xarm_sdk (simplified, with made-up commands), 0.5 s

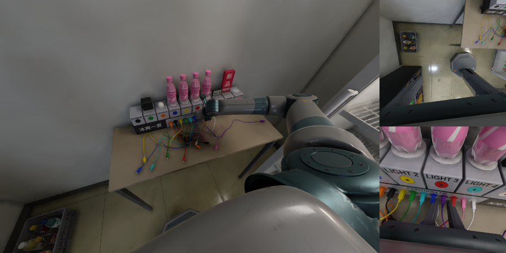R 633 -371 58, 55 -9 -83, -16 -99 0, 27. L 406 476 505, -12 -4 -99, 3 -100 3, 128. Base. Head -27 50. Camera 124 -34 684, 58 -29 -76, -45 -89 0
right.set_servo_cartesian([633.4, -371.1, 57.7, 179.8, -34.2, -8.9])
right.set_gripper_position(177)
left.set_servo_cartesian([405.6, 476.2, 505.2, 178.1, 6.7, 1.3])
left.set_gripper_position(850)
base.move(0.0, 0.0, 0.0)
head.move(-26.6, 49.7)

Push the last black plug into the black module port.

right.set_servo_cartesian([607.7, -367.2, 88.2, 180.0, -33.1, 0.6])
left.set_servo_cartesian([405.7, 476.2, 505.1, 178.1, 6.8, 1.3])
base.move(0.1, 0.0, 0.0)
